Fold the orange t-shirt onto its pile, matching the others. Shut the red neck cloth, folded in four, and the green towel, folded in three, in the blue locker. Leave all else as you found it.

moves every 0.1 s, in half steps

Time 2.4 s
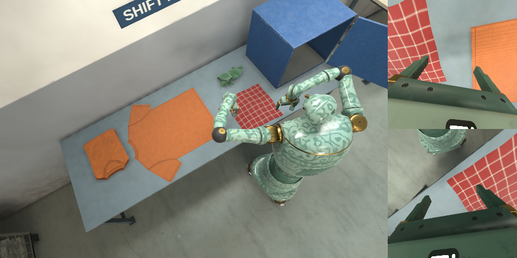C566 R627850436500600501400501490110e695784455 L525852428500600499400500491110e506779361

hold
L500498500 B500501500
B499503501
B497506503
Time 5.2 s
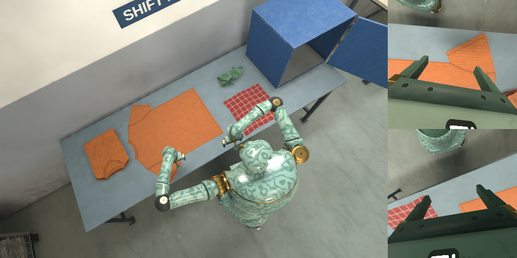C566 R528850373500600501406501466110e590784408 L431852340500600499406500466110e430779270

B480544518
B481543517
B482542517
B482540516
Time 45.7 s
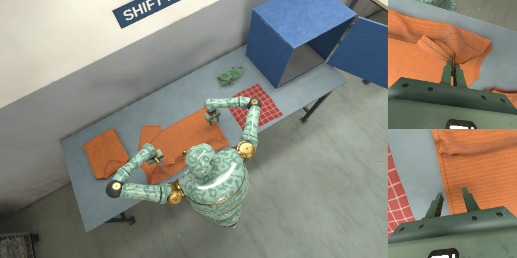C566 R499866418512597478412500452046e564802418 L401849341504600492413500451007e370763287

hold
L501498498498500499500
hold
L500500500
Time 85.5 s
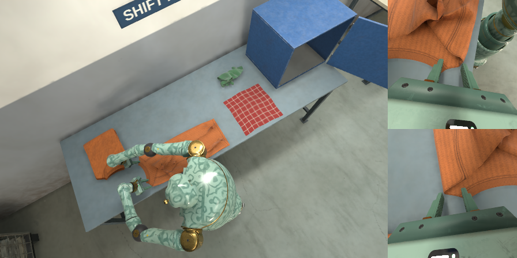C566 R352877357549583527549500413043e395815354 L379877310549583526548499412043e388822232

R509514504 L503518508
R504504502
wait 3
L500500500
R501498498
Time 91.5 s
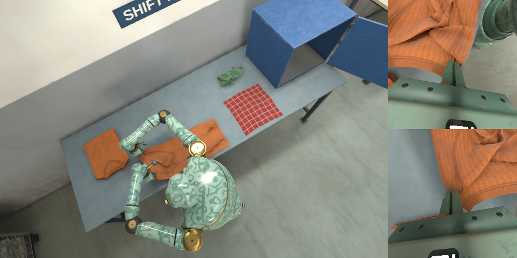C566 R369851363511599506548500412004e420798405 L393851320510599505548500412004e388791244

R513474506495500511500 L513474506493500510500
R509482504497500507500 L509484504497500507500
L505492502498500504500
R502496501
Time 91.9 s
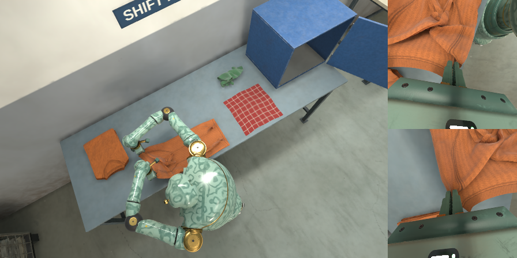C566 R371847364505600503548500412004e424797408 L395847321504600502548500412004e390785247

hold
hold
hold
hold
hold
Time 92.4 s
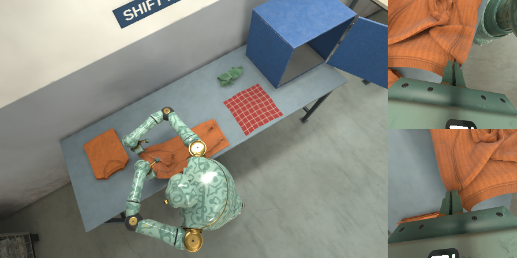C566 R371847364505600503548500412004e424797408 L395847321504600502548500413004e390785248

hold
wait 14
R499498497 L499498497 B499499501
R495498496 L495498496 B498499501
R494498495 L494498495 B497498500
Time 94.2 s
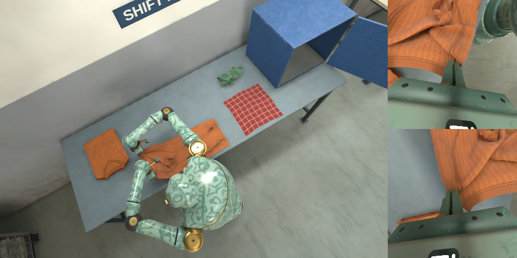C566 R371847363505600503548500412004e424797408 L395847321504600502549499413004e391785247

R492500494 L492500494 B495497499
R489500495 L490500493 B494496500
R487498494 L488498492 B493495500
R484498491 L484498491 B492495500
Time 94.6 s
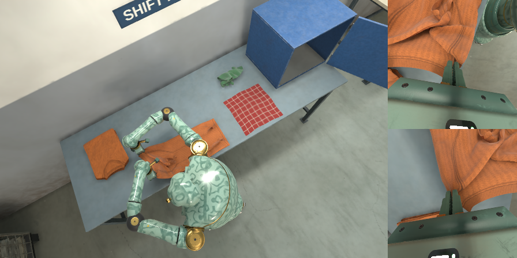C566 R371847364505600503548500412004e424797408 L395847321504600502548500413004e393786247

R481500489 L481500489 B491494500
R480498486499498502500 L480498486 B490493500
R479498488 L480498486 B489493500
R477498487 L478498486499500502500 B488493500
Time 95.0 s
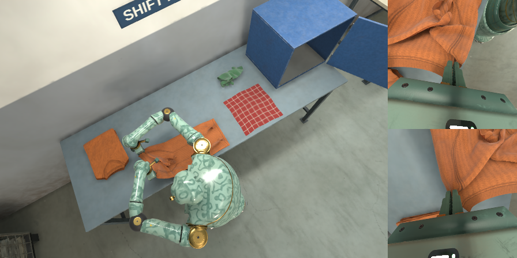C566 R371847364505600502549500413004e425797407 L395847321505600502548499413004e396787247

R476498485 L476500485 B488492500
R474498484 L473500486 B487491500
R472500485 L472500485 B486491500
R473498486 L474498484 B486491500
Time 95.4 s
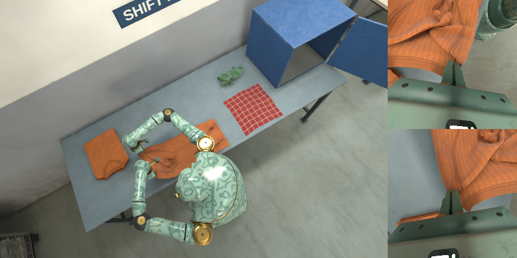C566 R371847364505600502549500413004e426797406 L395847321504600502548499412004e401787248

R472498483 L473498481 B486491500
R472498485 L472498483 B486491500
R470498484 L470500484 B486491500
R472498483 L472498485 B486491500
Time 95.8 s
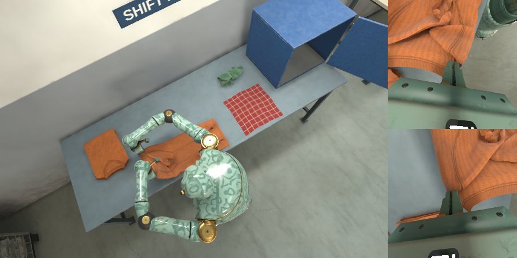C566 R371847364505600502549500413004e428797403 L395847321504600501548499412004e407788249

R472498483 L472498483 B486491500
R472498485 L474498484e497512488 B486491500
R473500486 L474500484 B487491500
R476500485 L476500485 B488492500
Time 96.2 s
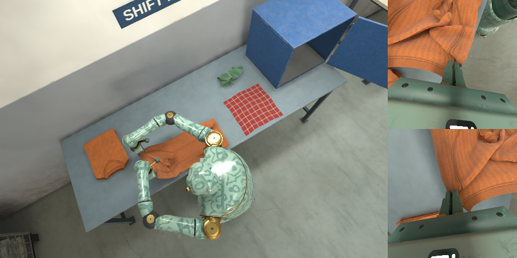C566 R371847364505600502549500413004e430798400 L395847321504600502548499412004e413790250

R475498487 L477498487 B488492500
R477498487 L478498486 B488492500
R481498489 L481498489 B489493500
R483498490 L481498489 B491494500
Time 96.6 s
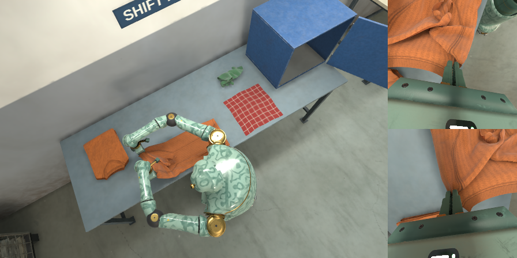C566 R371847364505600502549500413004e432798397 L395847321504600501548499412004e418791252

R483500490 L483500488 B492495500
R484500491 L485500489 B493495500
R488498492 L488498492 B493496500
R491496496 L491498496 B495497500
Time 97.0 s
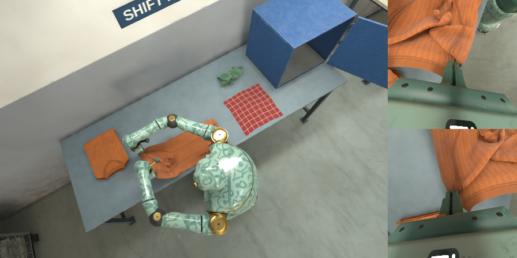C566 R371847364505600502549500413004e434798395 L395847321504600501548499413004e421792253

R494498495 L495500496 B496497500
L495500496
R498500499 B499499500
hold
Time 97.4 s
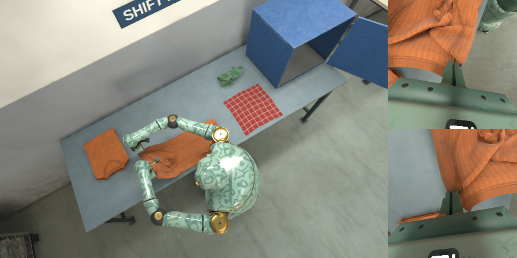C566 R371847364505600502549500413004e434798394 L395847321504600501548499412004e422792254

hold
hold
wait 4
R497498497498500504500 L497498497498500504500
R492498494497500507500 L492498494497500507500
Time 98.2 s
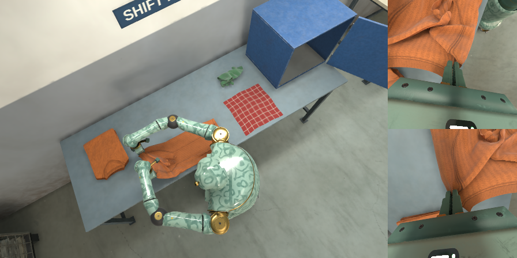C566 R371847364503600502549500413004e434798394 L395847321502600501548499412004e422792254

R486498492495500511500 L484498491493500510500
R479496488491500516500 L479498488492500514500
R475496487490500517500 L476496485490500517500
R474496484489500519500 L474496484491500520500
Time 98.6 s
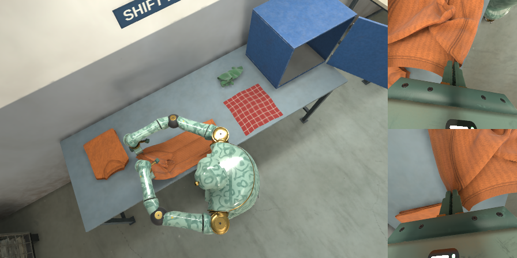C566 R366847361492600495549500413004e435800396 L390847318492599494548499412004e422790254

R474496484490500522500 L474496484491500520500
R472494483488500521500 L474496484489500519500
R472494485488500521500 L472496483488500521500
R472494485488500521500 L472496483488500521500
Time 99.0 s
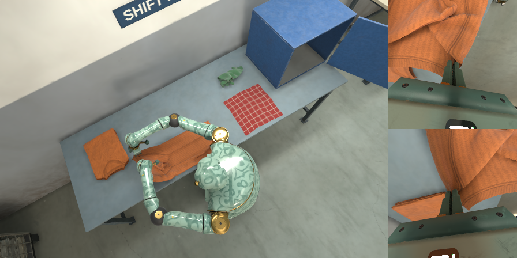C566 R361846358480597488549500413004e436802398 L384846315479597488548500412004e422788254

R474494484488500521500 L472494483489500519500
R474494484489500519500 L474494484489500519500
R473494486491500520500 L474494484488500521500
R474494484490502522500 L472496483488500521500
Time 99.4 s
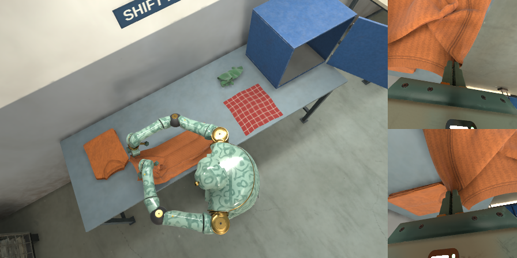C566 R354845354464591480549500413004e436805400 L378845312463591479548499412004e423787255

R474494484488502521500 L472494483491500520500
R472492483488500521500 L474494484489500519500
R473492486488500521500 L474494484489500519500
R473492486488500521500 L474494484488500521500
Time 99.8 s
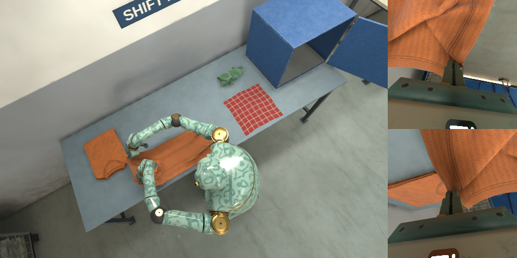C566 R348844351451583473548500413004e437809401 L372844308451583473548500412004e423786256

R474492484489500519500 L474494484491500520500
R474492484491500520500 L474494484489500519500
R474492484490500522500 L474494484489498519500
R475494487488500521500 L474492484488500521500
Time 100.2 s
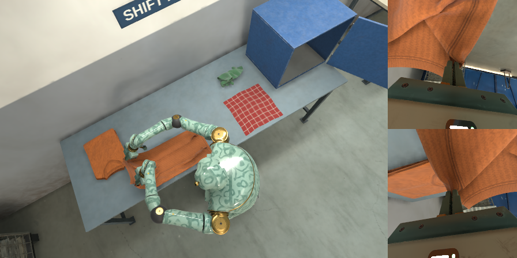C566 R342843347440573467549500413004e438813401 L366843305440572466549500413004e423786257

R477492487489500519500 L476492485491500520500
R479492488490502517500 L480494486493500516500
R484494491493502515500 L485494489492500512500
R490496493496500509500 L490496493494500508500
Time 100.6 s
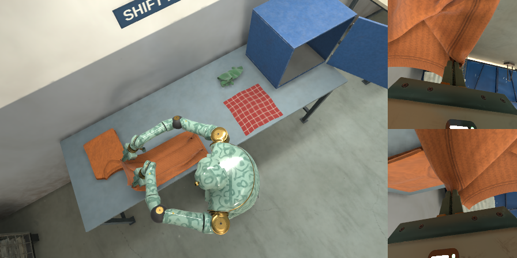C566 R338842345433564463548500412004e438816401 L362842303433564463548500412004e423787257

R495496496498500505500 L495498496498500505500
L501498498
R502498501
L502498501
hold
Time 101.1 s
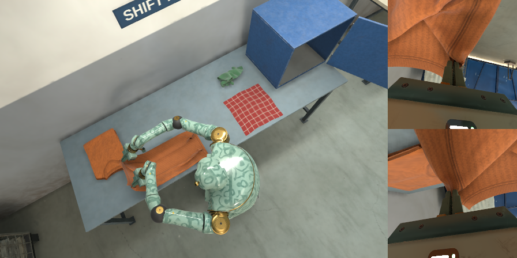C566 R337842345431562462548500413004e438817401 L361842302431562462548500412004e423787258

hold
hold
R502498501
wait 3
B497498500
B491494500
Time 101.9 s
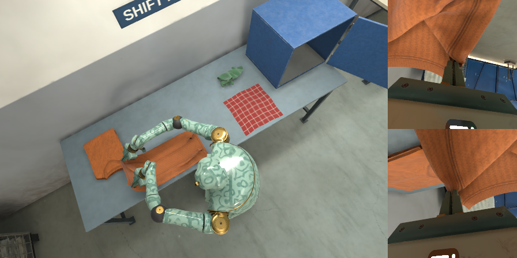C566 R338842345432562462548500413004e439817401 L362842303431562462548500412004e424787258

L505496502 B484490500
L507496503 B478486500
B472482500
B467478501
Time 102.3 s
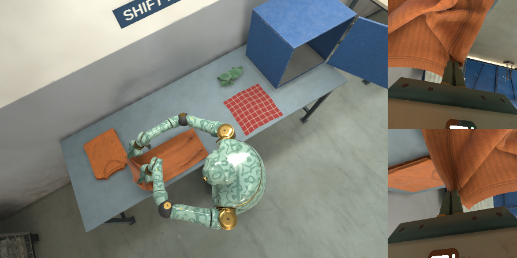C566 R349842351431562462548500413004e448817406 L373842309431562462548500412004e433787263

B462475501
B457472500
B454470500
B451469501
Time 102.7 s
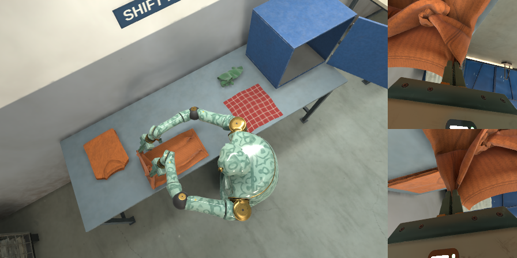C566 R369842362431562462549500413004e467817417 L392842319431562462548500412004e452787273

B449467501
B448466500
B448467500
B448467500
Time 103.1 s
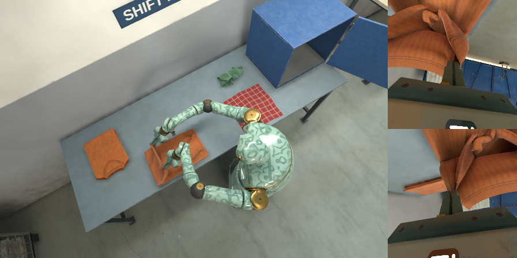C566 R392842375431562462549500413004e490817429 L416842332431562462548500413004e475787286

B450468500
B452468501
B455471501
B459474500
